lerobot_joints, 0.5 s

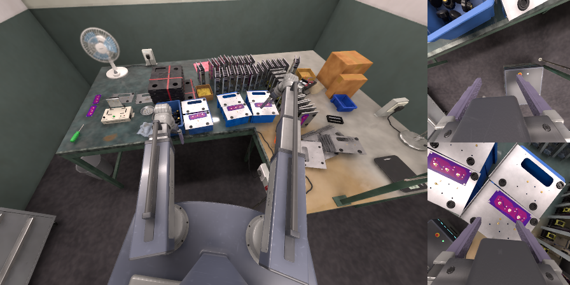R joints 12 156 199 17 -78 -55, 851 -273 955, 26 23 -94, 66 -75 0, 80. L joints 15 11 38 0 -90 -15, 484 287 940, 0 0 -100, 0 -100 0, 80. Torso joints 689. Camera 32 8 1629, 56 6 -83, 11 -99 0
{"right_j1.pos": 12.1, "right_j2.pos": 156.1, "right_j3.pos": 199.1, "right_j4.pos": 16.7, "right_j5.pos": -78.1, "right_j6.pos": -55.4, "right_grip.pos": 100, "left_j1.pos": 15.1, "left_j2.pos": 11.1, "left_j3.pos": 37.7, "left_j4.pos": 0.0, "left_j5.pos": -90.0, "left_j6.pos": -15.1, "left_grip.pos": 100, "t1.pos": 689.4}

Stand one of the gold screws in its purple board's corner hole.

{"right_j1.pos": 12.0, "right_j2.pos": 156.4, "right_j3.pos": 199.4, "right_j4.pos": 16.5, "right_j5.pos": -78.3, "right_j6.pos": -55.5, "right_grip.pos": 18, "left_j1.pos": 15.1, "left_j2.pos": 11.1, "left_j3.pos": 37.7, "left_j4.pos": 0.0, "left_j5.pos": -90.0, "left_j6.pos": -15.1, "left_grip.pos": 100, "t1.pos": 689.4}
